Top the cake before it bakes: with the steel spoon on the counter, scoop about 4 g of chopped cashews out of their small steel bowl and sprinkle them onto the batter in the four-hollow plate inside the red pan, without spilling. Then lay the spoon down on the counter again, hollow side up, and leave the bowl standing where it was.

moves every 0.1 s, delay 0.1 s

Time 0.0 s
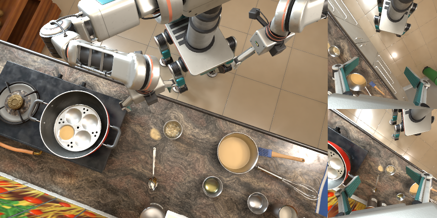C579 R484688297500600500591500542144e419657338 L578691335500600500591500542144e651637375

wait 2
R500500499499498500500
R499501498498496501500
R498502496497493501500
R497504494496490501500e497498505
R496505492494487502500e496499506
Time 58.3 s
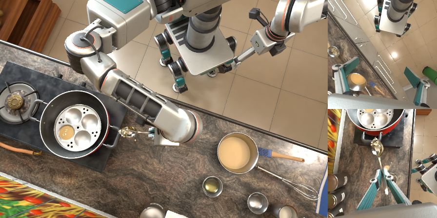C579 R483698266468595505513499599008e443645320 L578691335500600500591500542144e652637375

R454498475499525499500
R453498476499525499500
R451498477499524499500
R450498478498524499500
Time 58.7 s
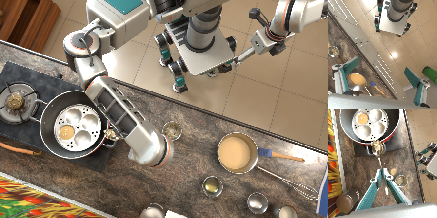C579 R468697258472595513540499592008e441646321 L578691335500600500591500542144e652637375

R448497479498524498500
R448497481497524498500
R446496483497524497500
R447496487495523496500
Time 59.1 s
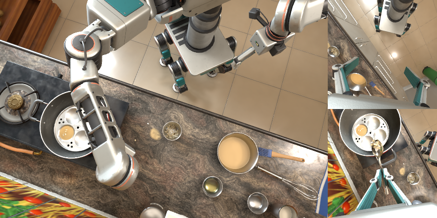C579 R451697252480596518564499577008e441647320 L578691335500600500591500542144e652637375

R447497490493522494500
R449500494490521493500
R452501496488519492500
R454502499486518492500
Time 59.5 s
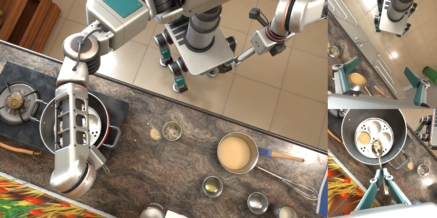C579 R433696249491599514581499558008e436651323 L578691335500600500591500542144e652637375

R457502501484517492500
R465502502486514493500
R478501501
hold
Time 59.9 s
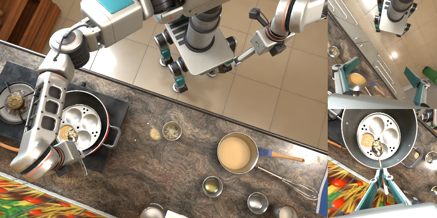C579 R420697249501600498591499542008e425658331 L578691335500600500591500542144e652637375

hold
hold
hold
hold
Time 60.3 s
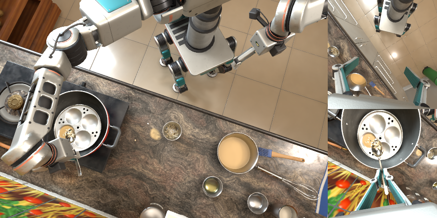C579 R419697249502600497591499541008e424658331 L578691335500600500591500542144e651637375

hold
hold
R488500502494505498500
R476501503488510495500
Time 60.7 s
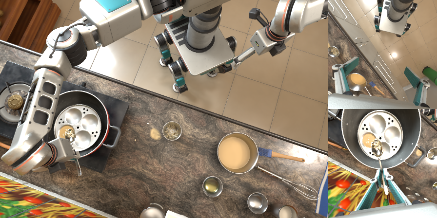C579 R419697249502600497591500541008e424658332 L578691335500600500591500542144e651637375

R466501505484514494500
R466501506482514493500
R473499508480511493500
R481497511478508493500
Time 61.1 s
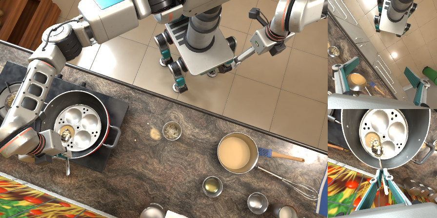C579 R409697251506597478596500527008e413670343 L578691335500600500591500542144e652637375

R488494513477505494500
R493493514477502494500e481550542
R496492514476501494500e485548543
R496491516476500494500e489546542
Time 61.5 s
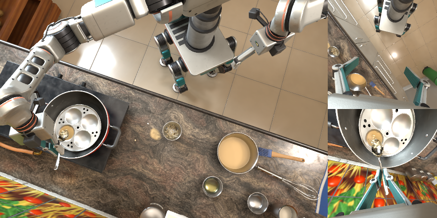C579 R405695255511588453598500522008e406687357 L578691335500600500591500542144e652637375

R495490517476500494500e493546542
R495490519476500494500e498547540
R496491519476500494500e502548539
R496492520476499493500e506548539
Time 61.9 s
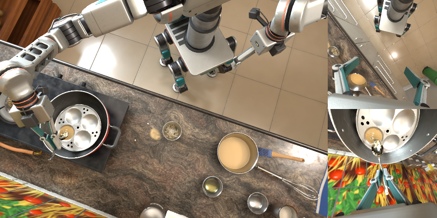C579 R403692261515570431598500521008e405703371 L578691335500600500591500542144e651637375

R495493521476499493500
R495494521476499493500e515549534
R495494521476500494500e518547535
R495495522476500494500e519543537
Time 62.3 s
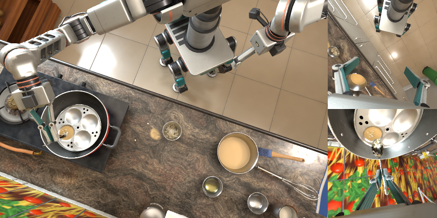C579 R402690268519547414598500522008e410719383 L578691335500600500591500542144e651637375

R495494522476500494500e520539537
R494495523476500494500e522537536
R494494523476500494500e524534533
R494494522476500494500e525532529
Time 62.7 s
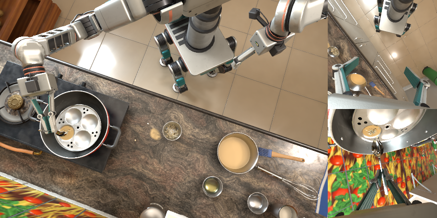C579 R400688275521521405598500522008e417732394 L578691335500600500591500542144e652637375

R495494519479499495500e522525523
R496495515484499496500e516518518
R498497509490500497500e510510511
hold
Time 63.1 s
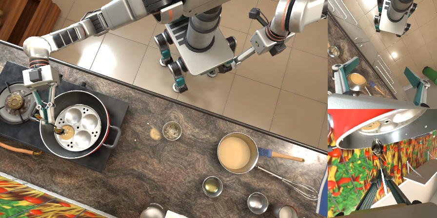C579 R399686281522498402598500522008e423738401 L578691335500600500591500542144e651637375

R500499501498500499500
hold
hold
hold
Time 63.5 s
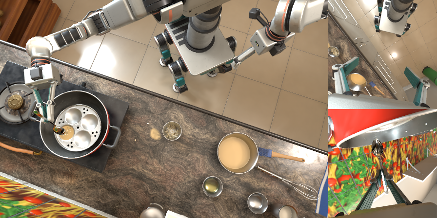C579 R398686282522495403598500522008e423739401 L578691335500600500591500542144e651637375

hold
R500495496504497501500
R501490491509493503500
R503484486514489505500
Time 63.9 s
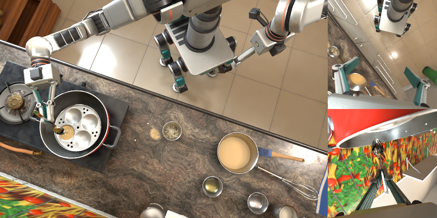C579 R398685281523497403597499523008e420735401 L578691335500600500591500542144e651637375

R506483483517486506500
R510484483517484506500
R513487484516482507500
R518490486514481507500e478448469
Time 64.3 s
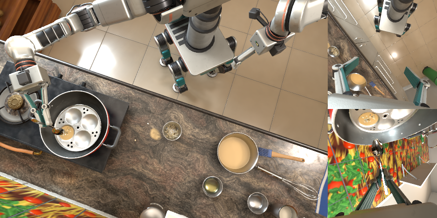C579 R400680276538517409592500539008e407715395 L578691335500600500591500542144e652637375

R523493487512480507500
R531495489511480507500
R537496491510479508500
R543496494509479508500
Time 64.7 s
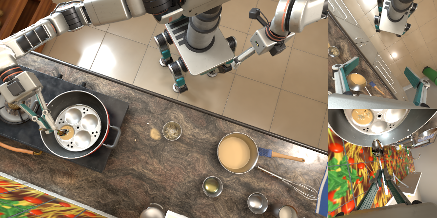C579 R408678272556532424581500559008e402700384 L578691335500600500591500542144e652637375

R547497496508478508500
R551498497507478508500e500472467
R553499498506477508500e503476465
R556499500505477508500
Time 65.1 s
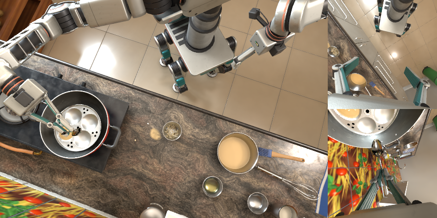C579 R424677270569545443564500577008e402690374 L578691335500600500591500542144e651637375

R558499502505476508500
R558499505504476507500
R558500506503476507500
R557501507502476506500
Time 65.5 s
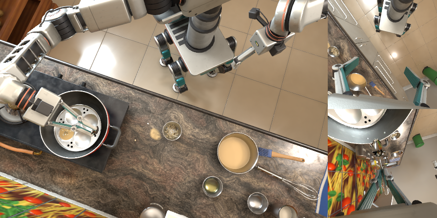C579 R443676270577554466540500591008e404683363 L578691335500600500591500542144e651637375

R555501508501475505500
R552500509501475503500
R549500510501475502500
R545502510500475501500
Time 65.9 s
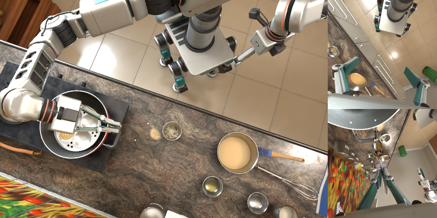C579 R461677273581558489513500599008e408678353 L578691335500600500591500542144e651637375

R542506510500475500500
R540511509500475500500
R539517509500475500500
R538523509500475499500
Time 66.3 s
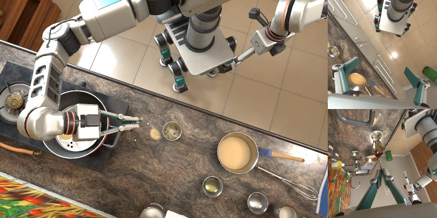C579 R475679275580559513484500599008e413674342 L578691335500600500591500542144e651637375

R537528509500475499500e519494472
R536533509501475499500e522495471
R535537508501475499500e525495470
R534541507501475498500
